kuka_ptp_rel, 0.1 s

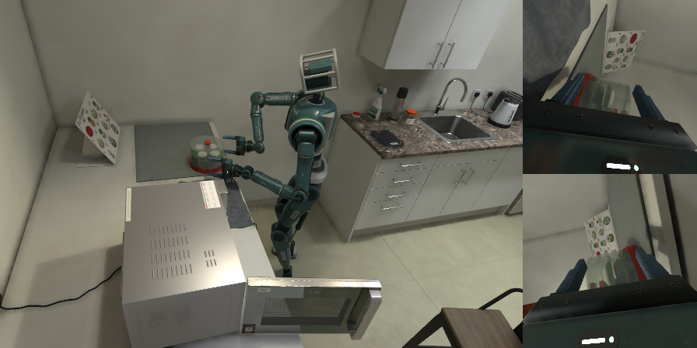R joints 84 0 -134 102 1 -104 -137, 500 -12 984, 99 -4 -10, -10 -3 -99, 88. L joints -9 16 -4 114 4 -20 101, 522 245 989, 99 -11 -10, 10 -2 99, 88. Torso joints 481. Base. Camera 147 1694 2056, 5 -81 -59, -98 -15 11

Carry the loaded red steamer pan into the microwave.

R: PTP_REL {A1 -0.32, A2 0.40, A3 0.34, A4 -2.34, A5 -0.50, A6 2.43, A7 -0.44}
L: PTP_REL {A1 2.16, A2 -0.74, A3 -0.71, A4 -2.57, A5 -0.22, A6 0.39, A7 -0.39}
